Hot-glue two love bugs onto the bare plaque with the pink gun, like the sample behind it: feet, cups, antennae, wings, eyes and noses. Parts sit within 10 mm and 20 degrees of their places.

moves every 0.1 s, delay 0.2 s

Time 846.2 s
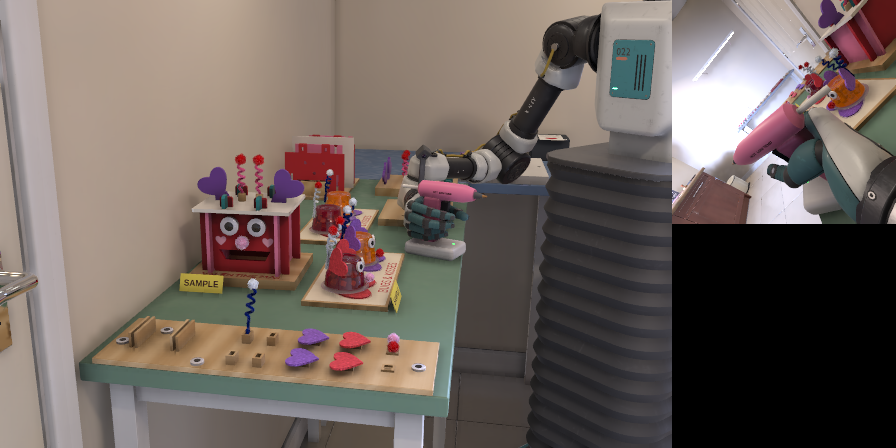C516 R554590577563507423423497437015t518517625i521549623m505545619r491527587l480537601e602580683

Rt499504501i500495496m500497495r500498490
Rt497495501i500496496m500498494r500498490l502500499
Rt496485501i500496496m500498495r500499490
R501499499t495477500i500497496m500498495r500499490
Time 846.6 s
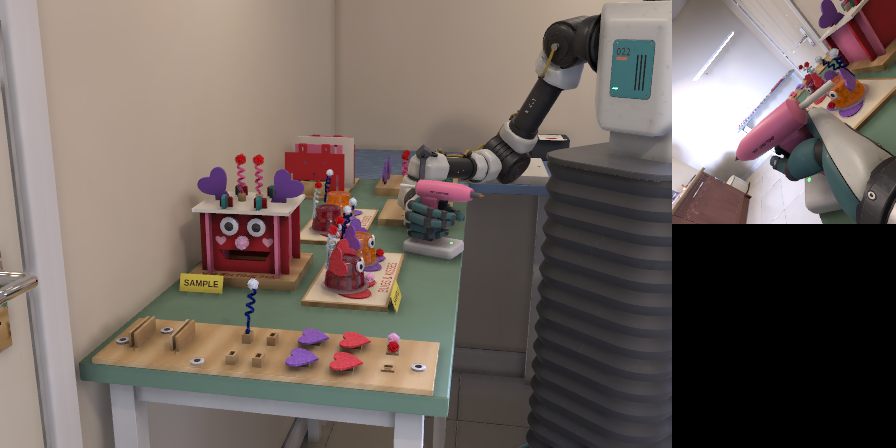C516 R554590577563507423423497437000t518528625i520542617m505539611r492524578l480535599e602580683

Rt496475498i499497496m500499495l501500499
Rt497481497i500497495r500501494
Rt494516498i500497495
Ri500498495
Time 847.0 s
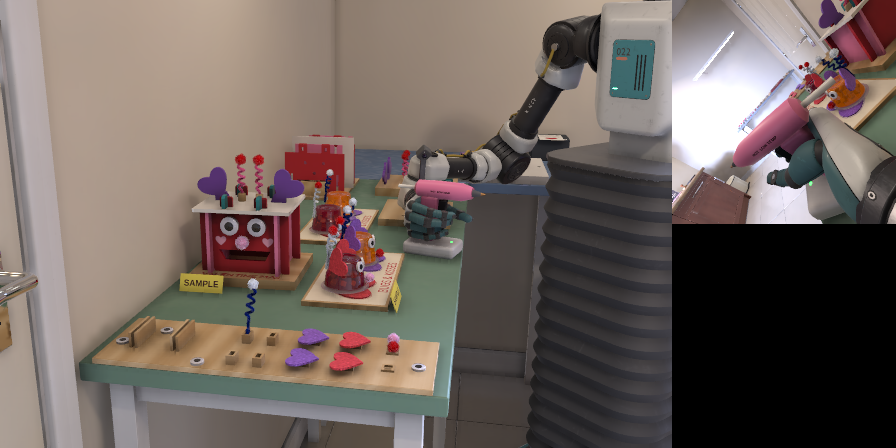C516 R554590577563508423423497437020t512502625i520538612m505537604r492523573l481535598e602580683

Ri500498495
R501492499t499511498i500498495
R501479499t500509499
R497470504501501498500t501507499
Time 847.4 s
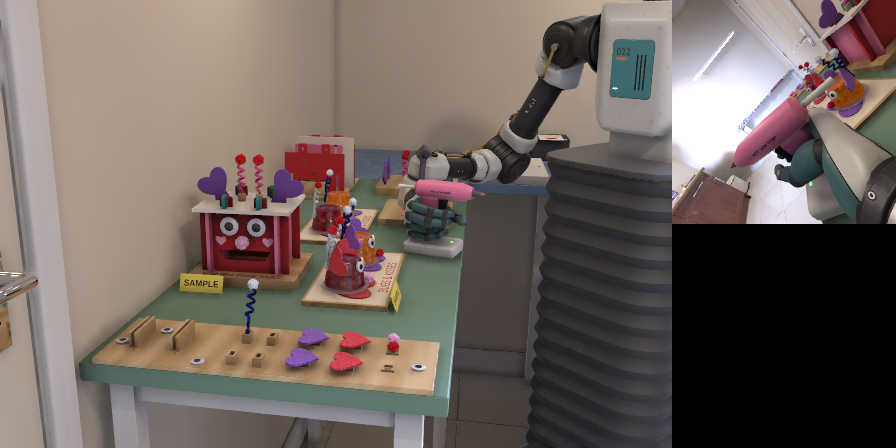C516 R554589577563508423422497437000t507522623i520534604m505537603r492523574l481535598e602579683

R490469512504504494500
R481472522508507489500t493495500
R471472529511510486500t489490499
R463473532512511486500t485488498
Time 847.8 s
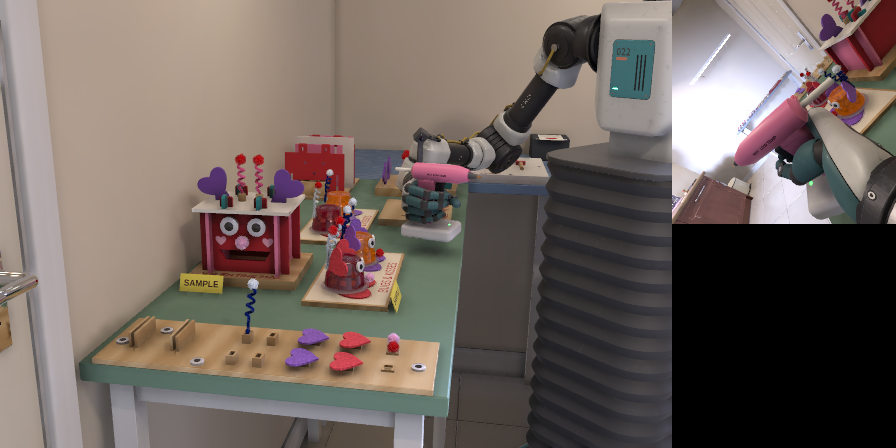C516 R551580580561507421421503439000t508526623i520533602m505537603r492524574l481535598e599574689

R453473531513510493500t487491497
R445474528514507503500
R438474528515503513500t496497498
R438475529515499519500
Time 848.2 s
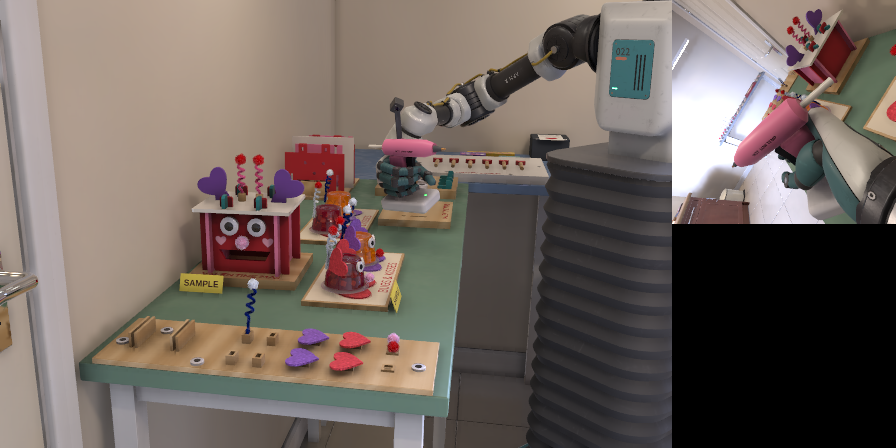C516 R533570593550515415414522453007t490513620i520533602m505537603r492523574l481535598e581542706

R440478534518495524500
R443481538522494525500
R447487540529496522500
R450492541534502519500
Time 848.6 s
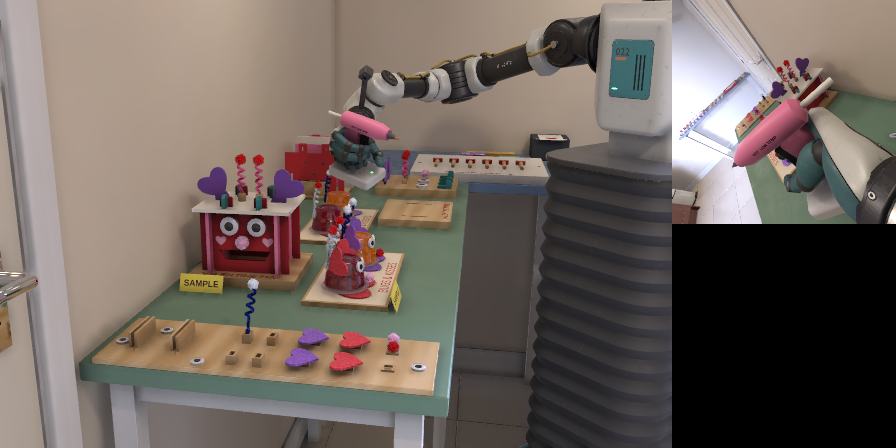C516 R509563606545547424412508453008t489512619i520533602m505537603r492523574l481535598e574535703

R453494539535512515500
R455494537531521513500
R454498536524526512500
R453507537519527510500
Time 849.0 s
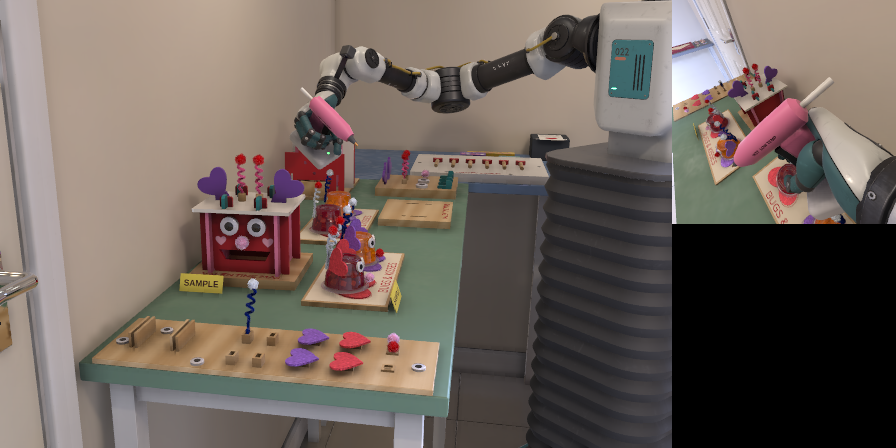C516 R492562621528579445407507463009t489512619i520533602m505537603r492523574l481535598e570540698

R459527535514520505500
R467545529512512499500
R480560520509503494500
R491562510507497491500
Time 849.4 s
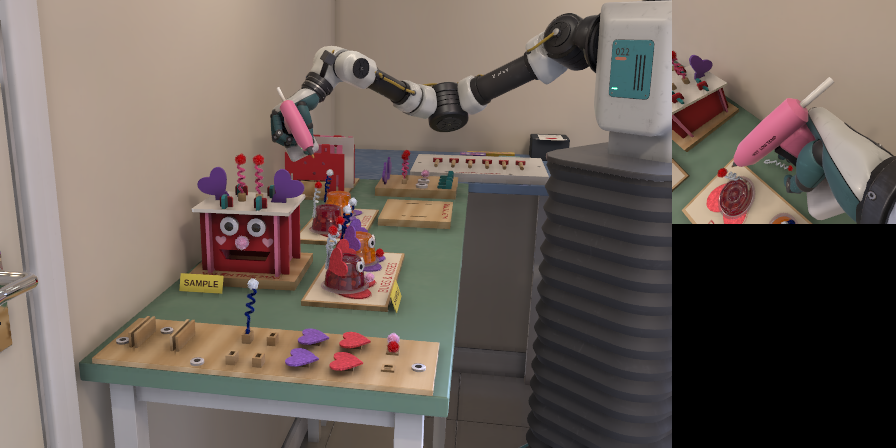C516 R472571637506592461400504494009t489511619i520533602m505537603r492523574l481535598e566552684

R500552502505495491500
R504536498503495494500
R504517498502497497500
R503505499
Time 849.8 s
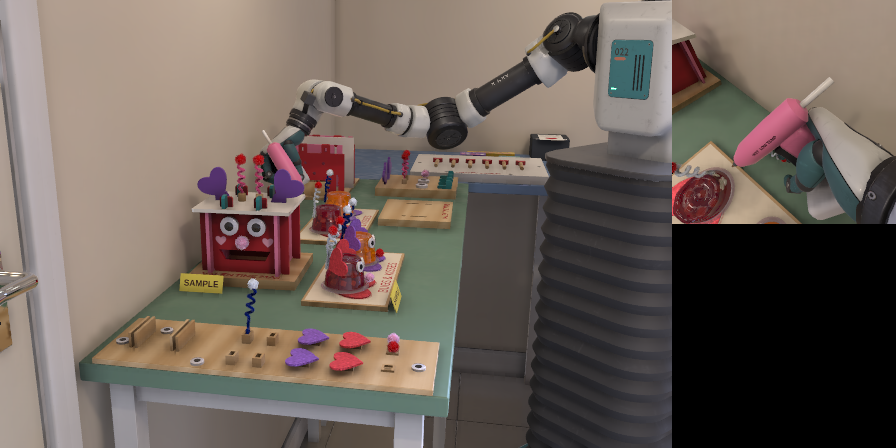C516 R470590639517593467402515491009t489512619i520533602m505537603r492523574l481535598e565557674

hold
hold
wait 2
R502496500
hold
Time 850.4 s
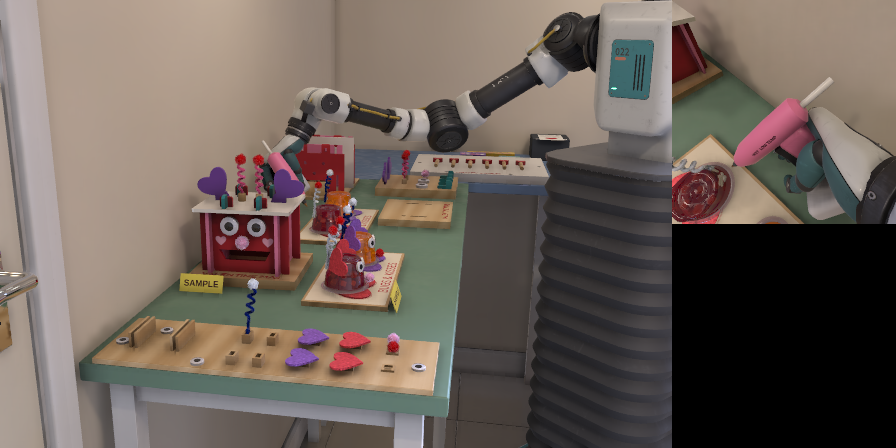C516 R470594639519593469402517489009t489512619i520533602m505537603r492523574l481535598e564558671

hold
hold
Ri499498494m501497493
hold
Ri500499495
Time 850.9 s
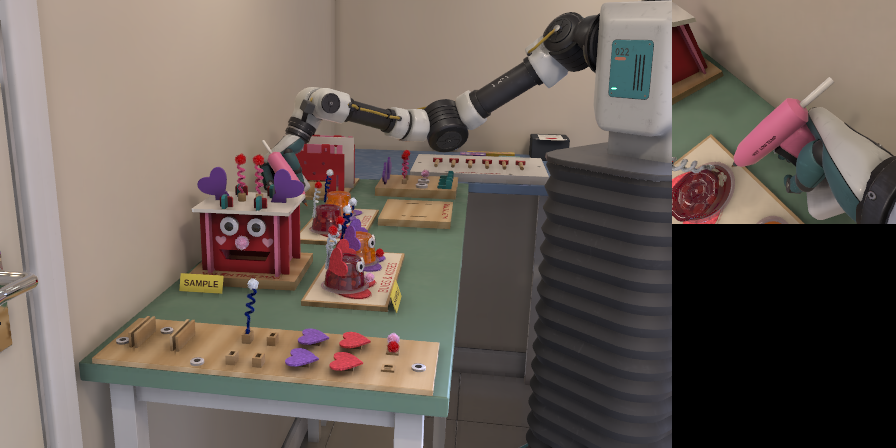C516 R471593639519593469402516489008t489511619i520533602m505537602r492523574l481535598e564558672

Ri500499495m500499497
Ri501499494m500499496
Ri500498494m499499496
hold
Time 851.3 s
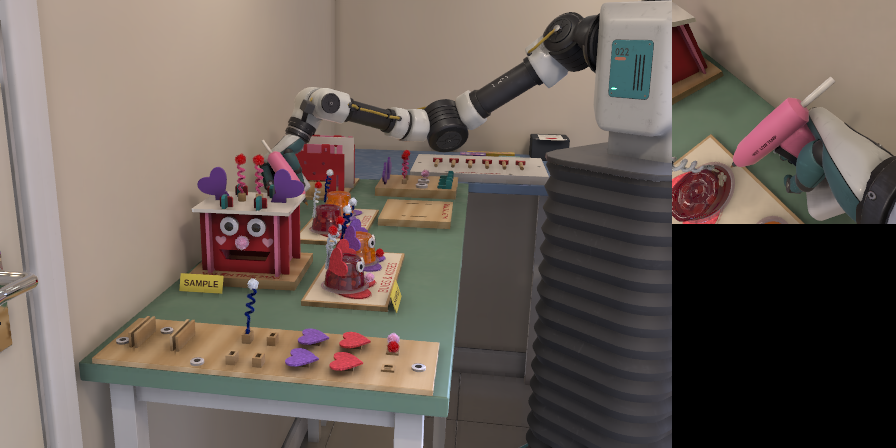C516 R471593639519593469402516489007t489511619i520532595m506535596r492523574l481535598e564558672

hold
hold
R506503497501501502500
R511507495502501503500
R513508494
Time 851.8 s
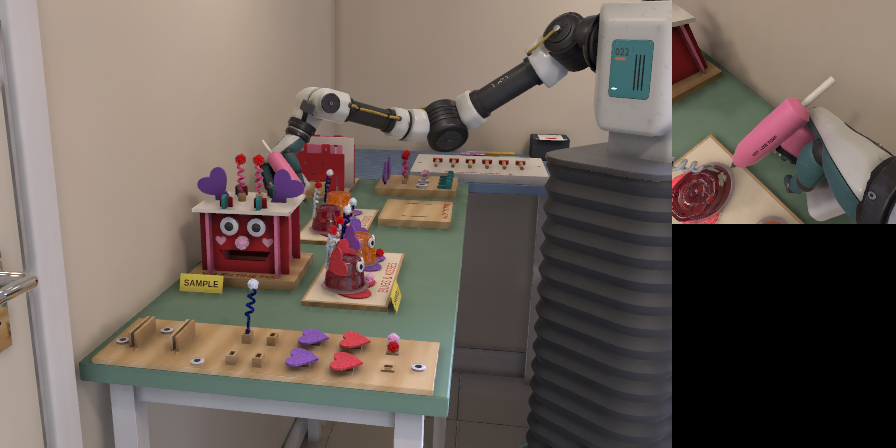C516 R471593639519593469402516489007t489511619i520532594m505535595r492523573l481535598e564558672

R509502496
R505499498
hold
hold
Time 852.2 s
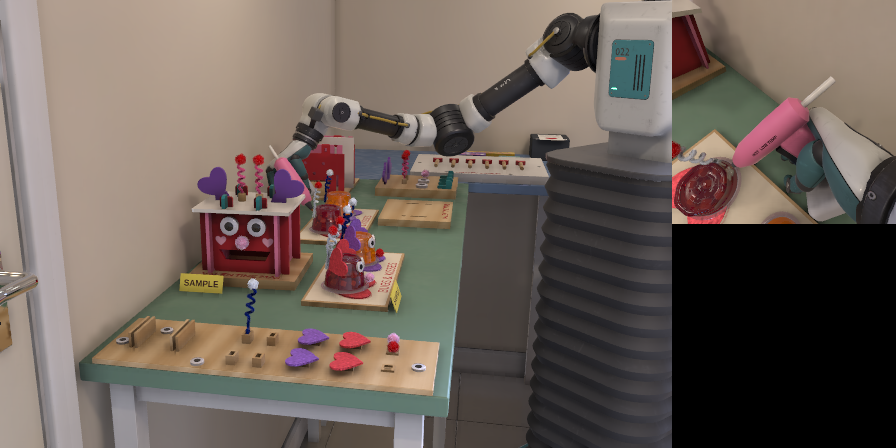C516 R474596637516594470401514490007t489511619i520532594m505535595r492523573l481535598e568561674

hold
Ri500499494m501498492
Ri499498493m501495488
hold
Rt496498498m500495492
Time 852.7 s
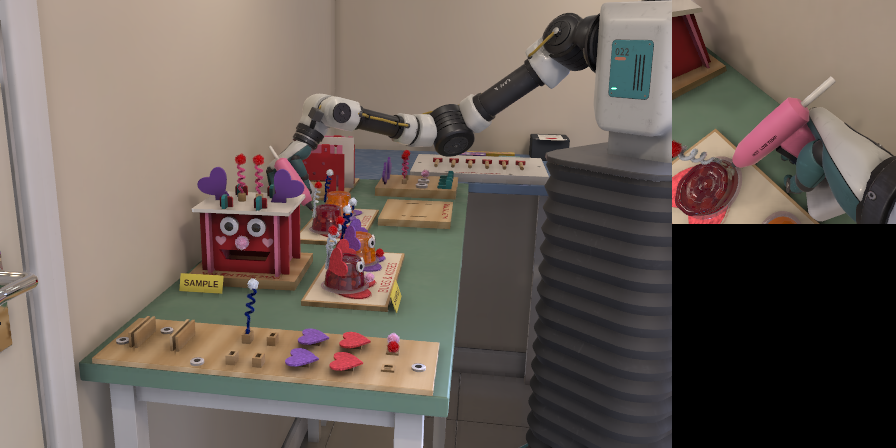C516 R474597637517594470402514490007t489511619i520532593m505535594r492523573l481535598e568561674

Rt495498498i500499497l501499499
Rt496499499i500500498
hold
hold
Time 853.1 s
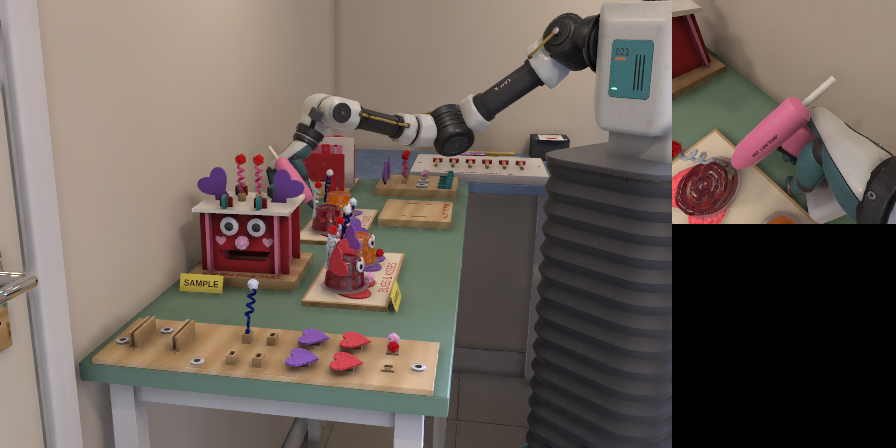C516 R474597637517594470402514490007t485510617i519531590m505533590r492523573l481535598e568561674

hold
Ri500500494m500499493
Ri500499493m500496489
hold
Rt500501500
Ri500499496
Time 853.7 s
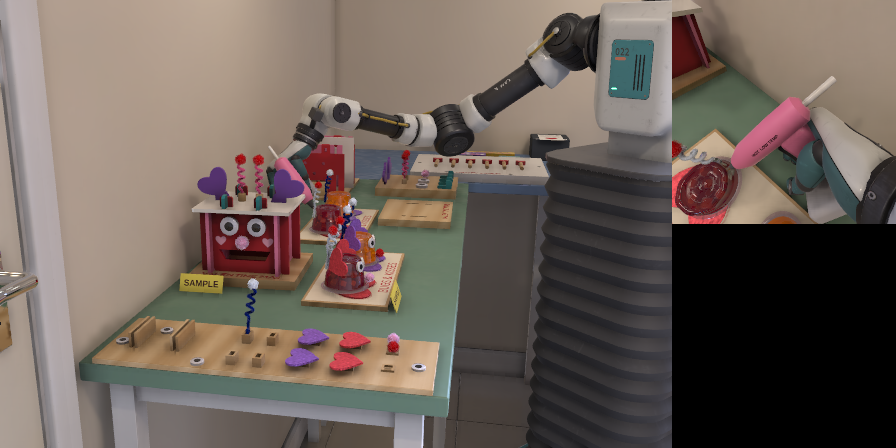C516 R474596637517594470402514490008t484510617i519531588m505533589r492523573l481534597e568561674

Ri500499497
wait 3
R502498501
R503498504
R504499505
hold
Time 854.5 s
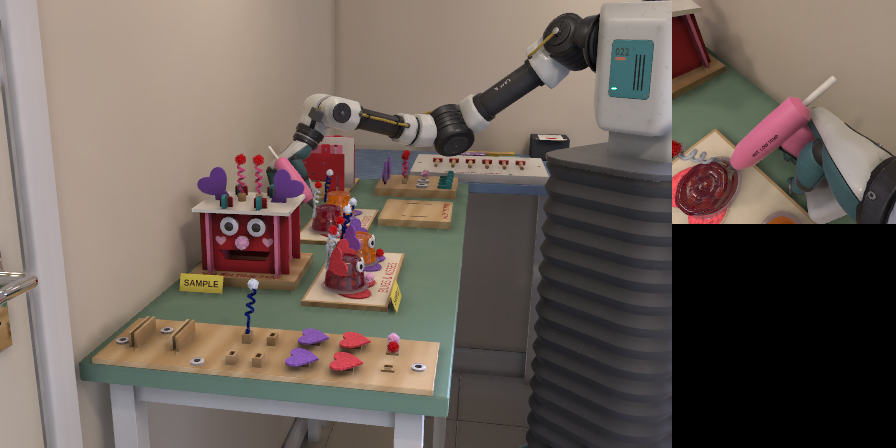C516 R474597638517594470402514490007t484510617i519531588m505533588r492522572l481534597e568561675

R502500500
R499502498
R498503498
hold
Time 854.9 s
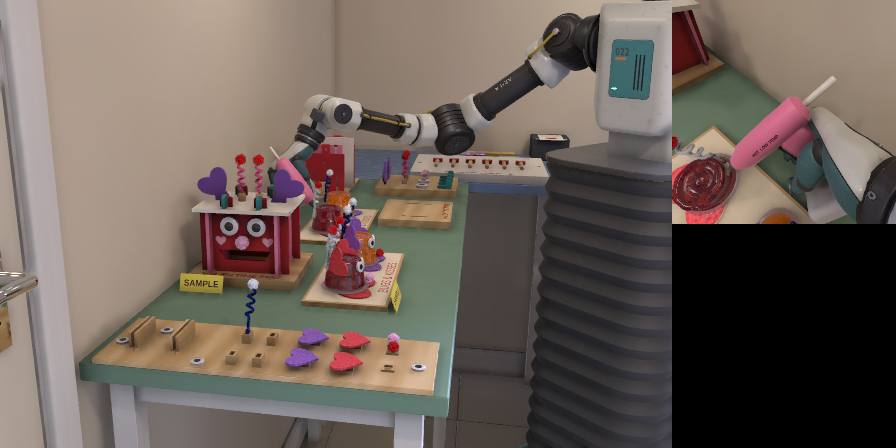C516 R475597638517594470402514490007t484510617i519531588m505533588r492522572l481534597e569561676

R502497501
R506494503
R507493504
hold
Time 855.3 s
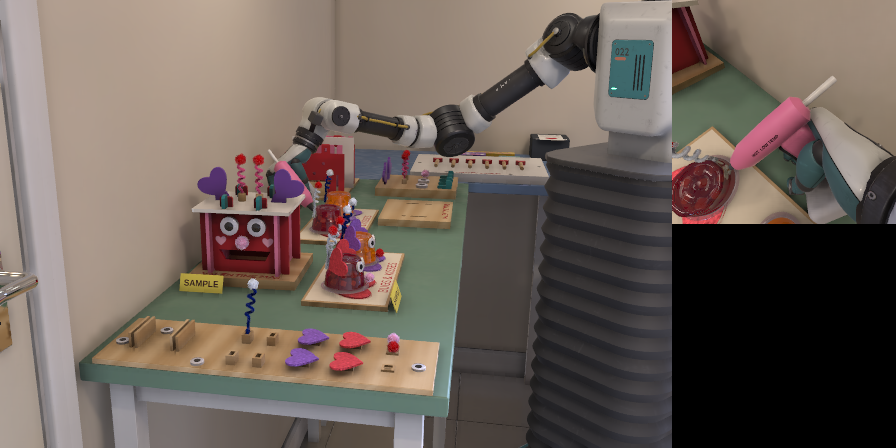C516 R474598638517594470402514490007t484510617i519531588m505533588r492522572l481534597e568561674

R501497500
R498502497
R497504496
hold
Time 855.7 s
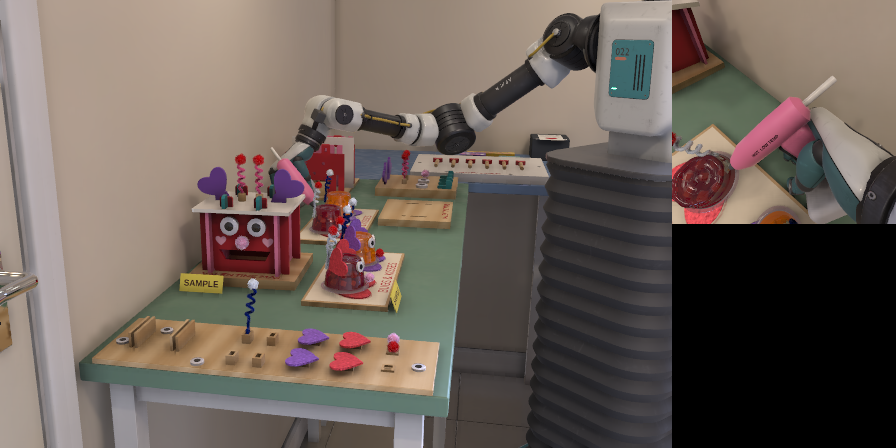C516 R475598639517594470402514490007t484510617i519531588m505533588r492522572l481534597e569561676

hold
hold
Ri500501506m500502508
Rm500505510
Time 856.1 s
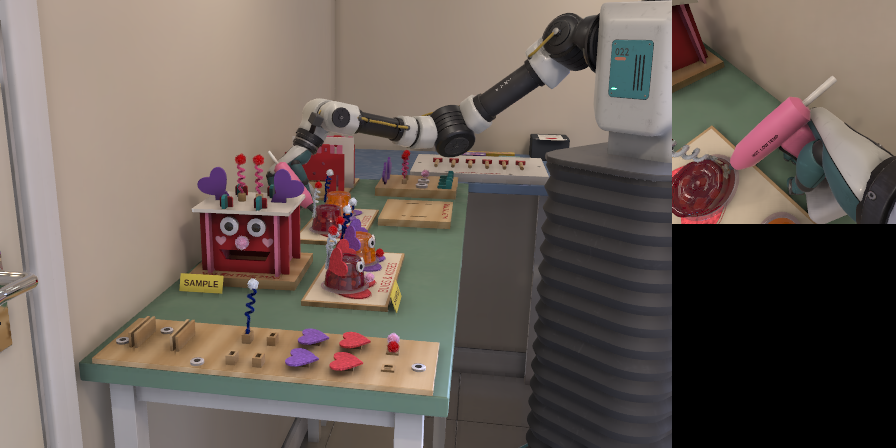C516 R474599638517594470402514490007t484510617i519531588m505533588r492522572l481534597e569562674

Ri501502507m500508512
Rt498499499i501501505m500507510
Ri500500504m500500505
Ri499499503m500496501
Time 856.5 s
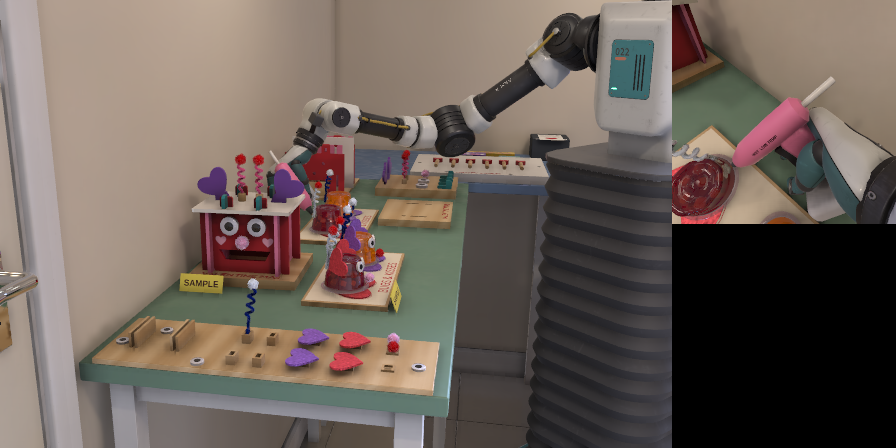C516 R474599638517594470402514490011t483510617i520533598m505540602r492523574l481534597e569562675

Ri499500504m500495498
hold
hold
R493490504
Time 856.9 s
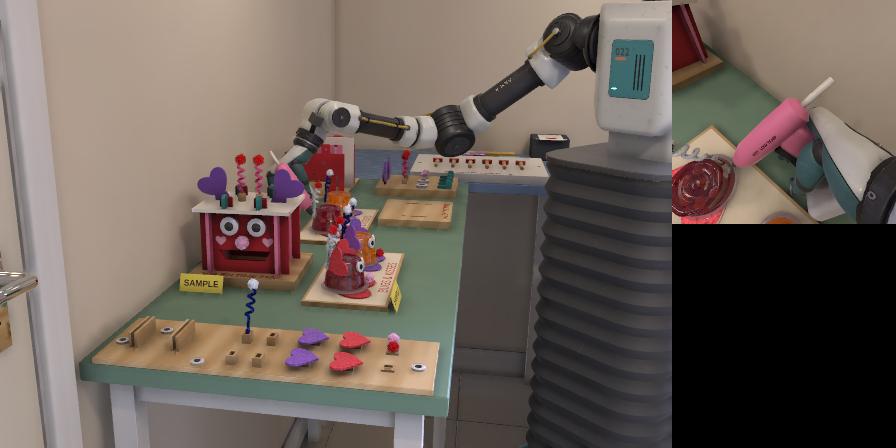C516 R474599638517594470402514490010t482510616i519533603m505536603r492523574l481534597e569562675

R488479507500499501500
R497452502497497505500
R515430493494493508500
R535421480491490508500
R550429466489487505500
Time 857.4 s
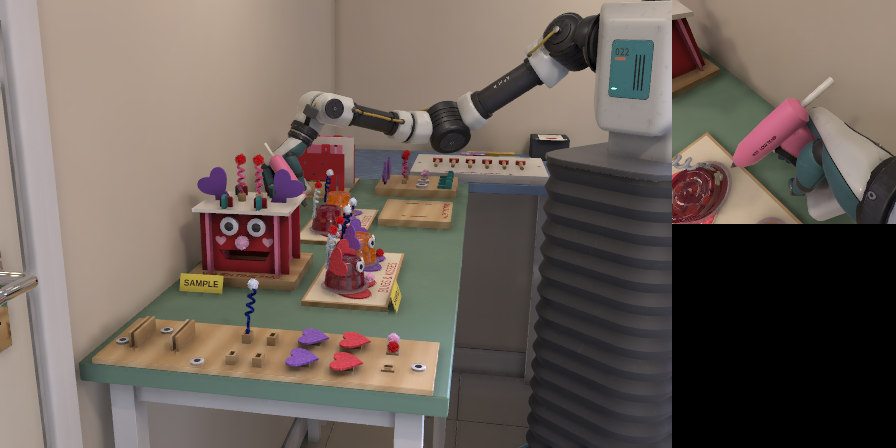C516 R471593640515594469401512489010t482510616i519533603m505536603r492523574l481534597e566558675

R560442454488486501500
R572466438482483494500
R583489424475481488500
R584513423470482484500
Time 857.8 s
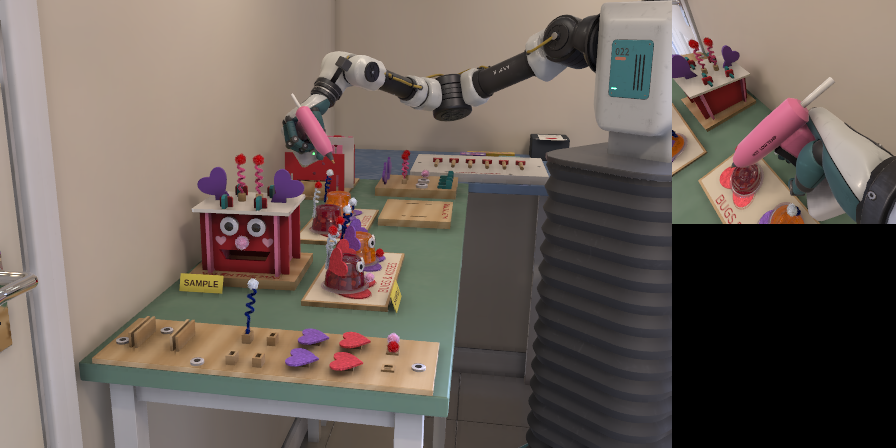C516 R486566629513590459404502473010t482510616i519533603m505536603r492523574l481534597e571541698

R575526433468485484500
R568534441467488484500
R565537447467492485500
R566539451468495486500
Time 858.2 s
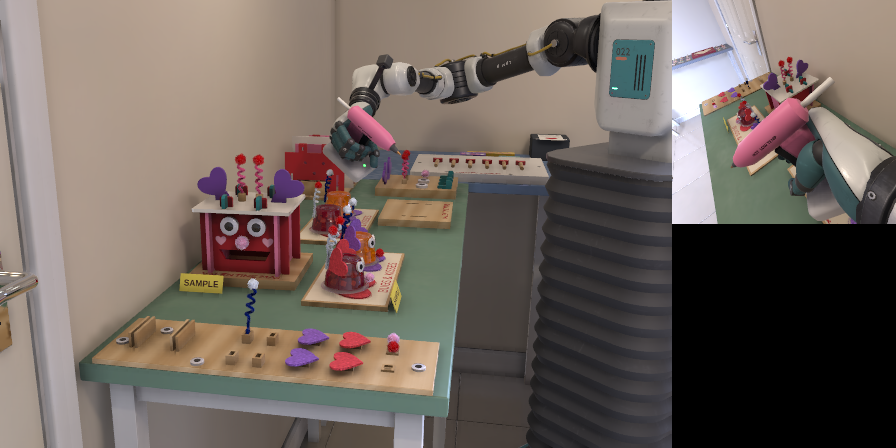C516 R517567602538568437413504451010t482510616i519533603m505536603r492523574l481534597e576538703

R563539455472497487500
R558537458476498487500
R543531468483499489500
R524524482
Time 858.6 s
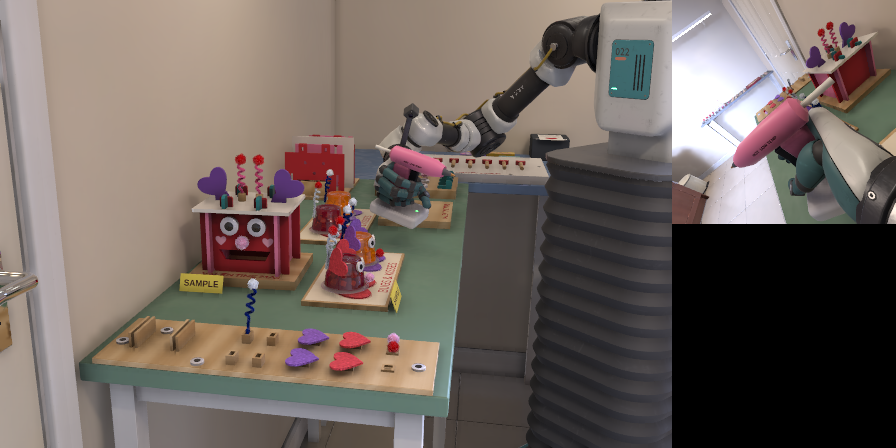C516 R544582581554525420417497444010t482510616i519533603m505536603r492523574l481534597e599575688

R508515495
R501507500
hold
hold
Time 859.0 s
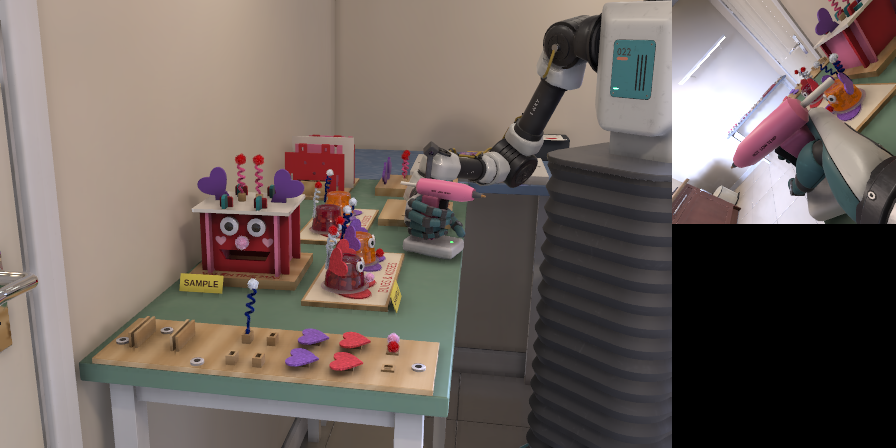C516 R553590574556511418417497444010t482510616i519533603m505536603r492523574l481534597e606582681

hold
R500500498500500500500i500500499r500500497
R500500499r500500499
Rt500499500i500501501m500501500r500501500l500501500
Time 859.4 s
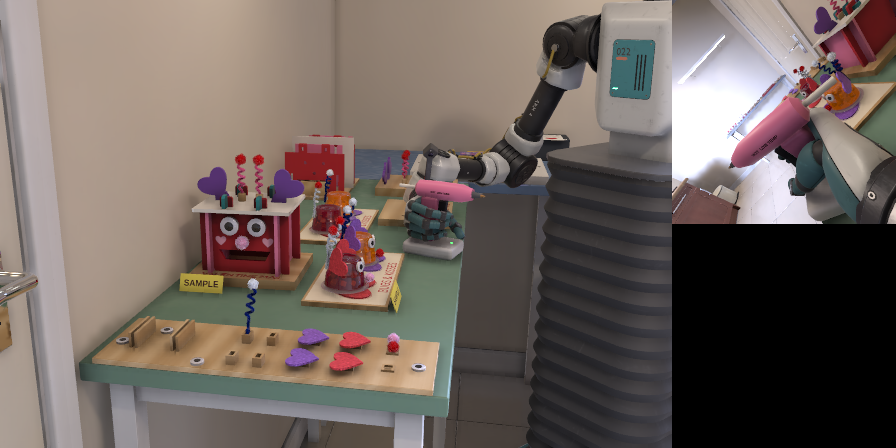C516 R553590575556512418418497444010t482510616i519533603m505536603r492523574l481534597e606582681

Rt499497500i500503502m500503501r499503501l499502501
Rt499494500i501505503m500505502r499503501
Rt513482504i503535519m499529516r497527531l497532512
R499499501t521482505i503536519m499539518r496565544l496561508
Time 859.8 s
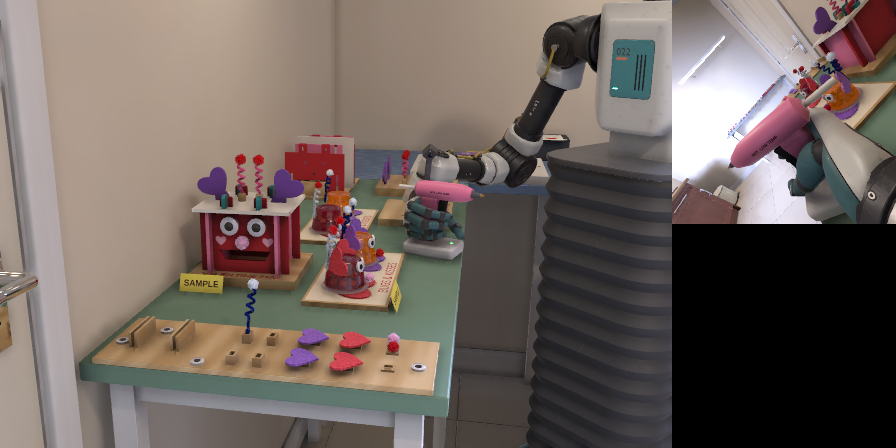C516 R553590575556511418418497444016t481506616i519536605m505538604r491525576l479536598e606582681

R489495516t529486504i501534513m499541515r496566536l494552504
R478491533t523493502i499526505m500525507r499540513l497522498
R469488545t514500502i499519502m500515503r500510501l498504499
R469487545t504506502i499512500m500508501r500502501
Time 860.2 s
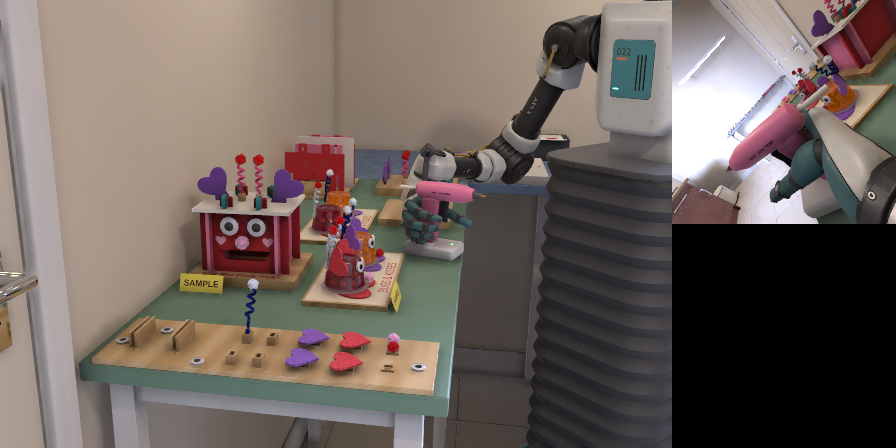C516 R550590578556511418418497444075t507488622i522575624m504580623r487587621l474592608e605580683

R479489530t500510502
Rt500510501i500503500r500502500l500501500
Rt500508500m500501500r500501500
Rt500505500
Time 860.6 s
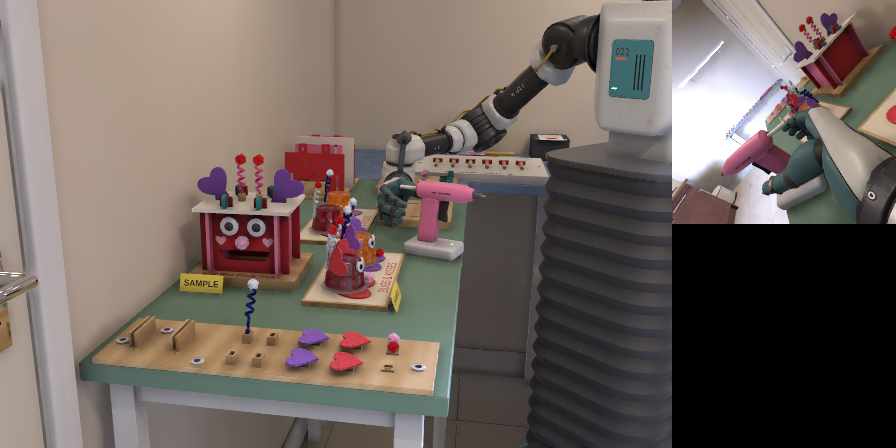C516 R540586593556512418417497444081t515495624i521591625m504591625r487592622l472593608e591563698

hold
hold
Rt500497500i498504500m500488498r500493499l499500500
Rt500492500i496509500m500468484r500468490l502482503
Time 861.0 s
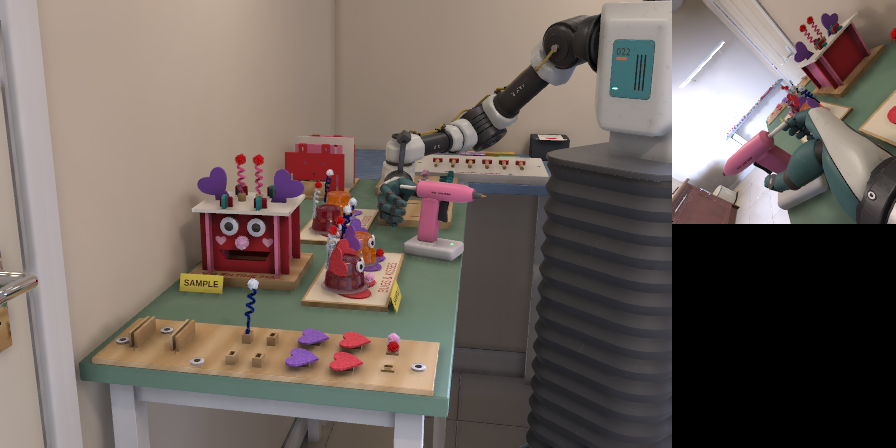C516 R540586592556511418418497444076t515501624i521593626m504592625r487593622l473593608e591562698

Rt500489499i495511498m501457463r502451467l506455491
Rt500491499i496508498m502467458r503460451l507449464
Rt500495499r502481461l504469450
Rm501497489l500494466
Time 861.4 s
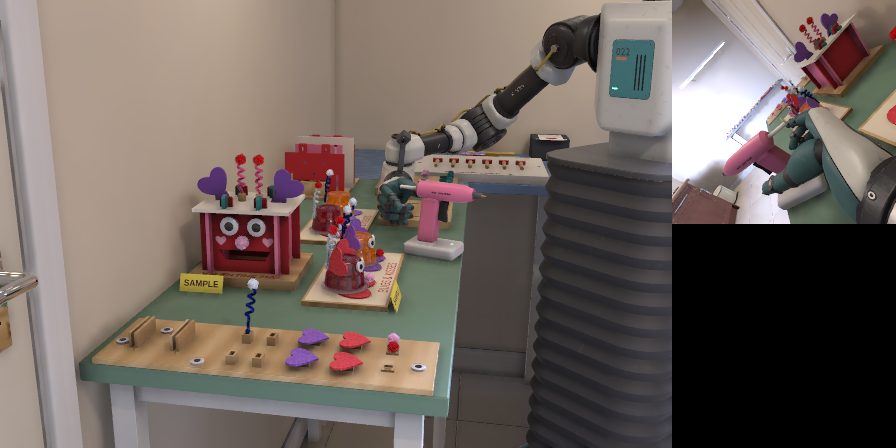C516 R540586593556511418418497444070t515491624i516602625m505551597r488549599l477555607e591562698

Rm500499494
Rm500500495r500500498l500501497
R483492509505500501500t500511501i500488501r500501496l500501496
R453479525513501503500t500516501
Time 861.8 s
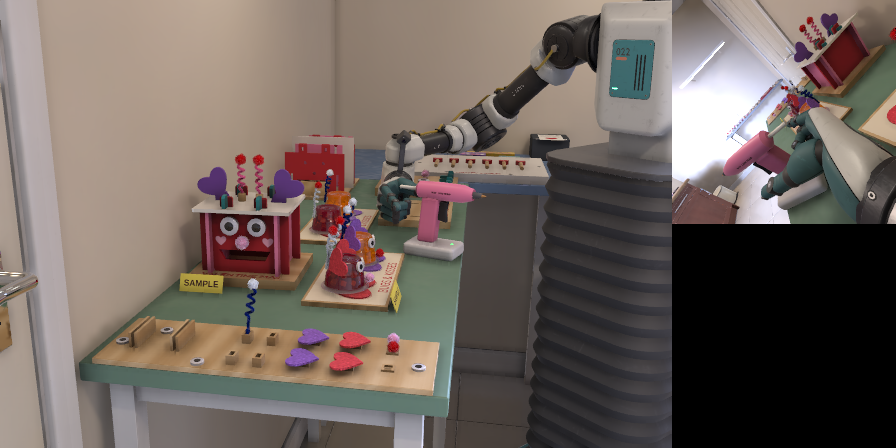C516 R540586593556511418418497444071t515488623i515605624m506543576r490539570l478538563e591563698

R428465542523503509500t500514501i500487501
R419455552531506517500t500512500i500488500
R421454555535508523500t500513500i500488500
R425469555534513524500t500513500i500490500
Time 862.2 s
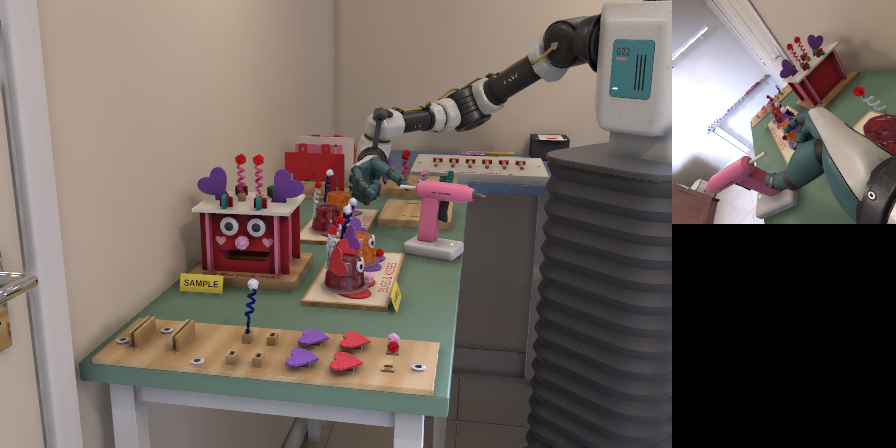C516 R522579603553531421416502445048t515504625i515590626m506544574r490540566l478539560e582551701

R429491554529518521500t500511500i500488500
R435519550522521516500t500509500i500488500
R442541542516523510500t500509500i500489500
R449561534513524505500t500508500i500494500
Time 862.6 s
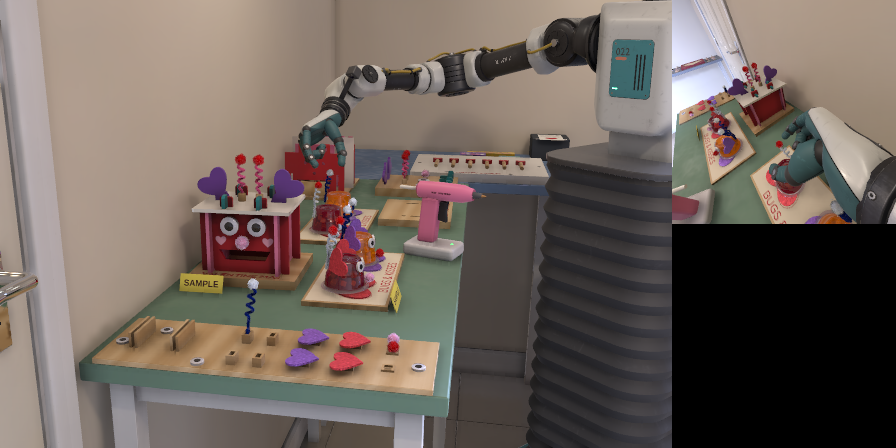C516 R492571625524573436408497461026t515519625i515575626m506543574r490540566l478539560e574531705

R457574526512524500500t500503500i500496500
R467577517511522497500i500497499
R483559504507514497500t500502500i500499500
R495534494504506499500t500502500
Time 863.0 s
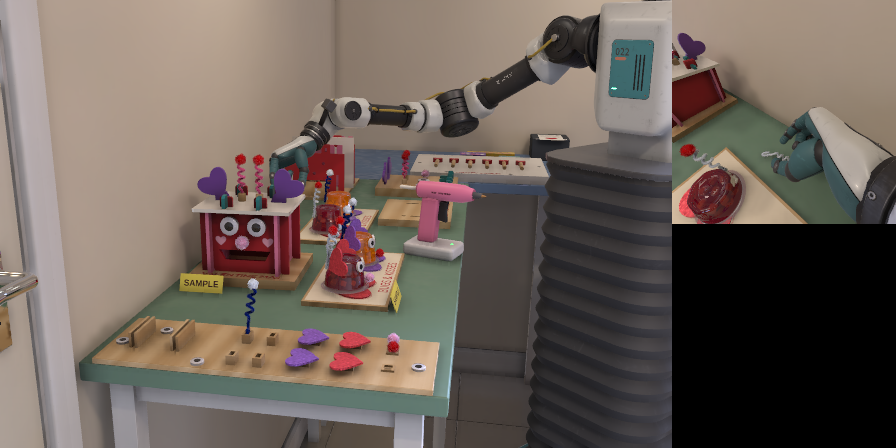C516 R471594639503584446401496490014t515526625i515566626m506543574r490540566l478539560e574553692

hold
R503504496
hold
hold
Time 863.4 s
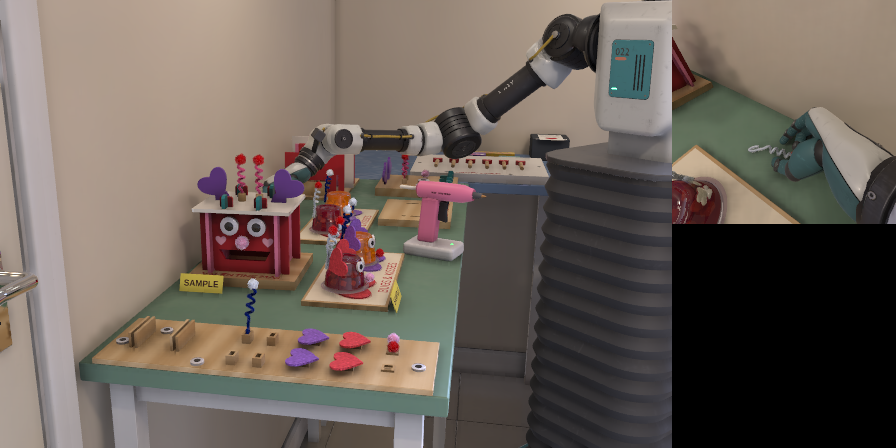C516 R468606639500586450400499498012t515528625i515566626m506543574r490540566l478539560e573563679

Rt500502500i500496500
R502500498t499505500i500494500
R502500497i500493500
R502500497t499506500i500494500
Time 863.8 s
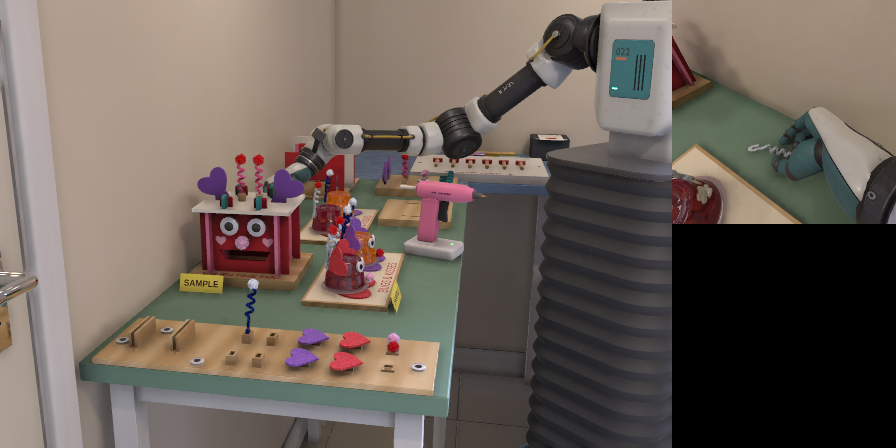C516 R468606639500586450400498498010t516529625i516564626m506543574r490540566l478539560e573563679

R502500497t499502499i500497499
R502491498t500507498i501493498r500500499l501500499
R502480498t500512496i502488496m500500497r500500497l501500497
R501477499t501513496i502487496
